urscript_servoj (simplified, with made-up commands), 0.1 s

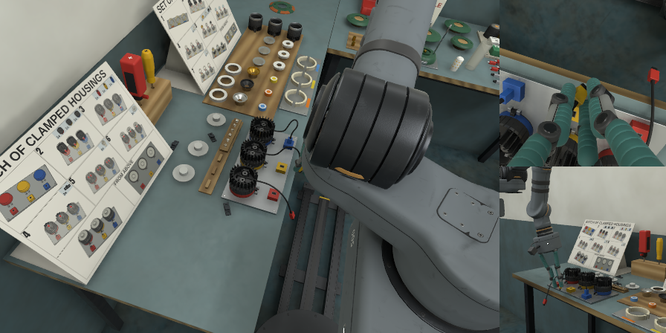R joints 25 71 66 128 -17 -29 -123, 221 -372 852, 16 -18 -97, -82 52 -23, 16. Torso joints 911. Base. Camera 272 209 1521, 10 -62 -78, -96 -28 10
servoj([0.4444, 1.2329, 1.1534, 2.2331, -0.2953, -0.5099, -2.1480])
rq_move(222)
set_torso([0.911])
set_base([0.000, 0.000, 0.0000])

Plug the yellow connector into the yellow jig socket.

servoj([0.3028, 1.3501, 1.1486, 2.3060, -0.1109, -0.7184, -1.8988])
rq_move(240)
set_torso([0.910])
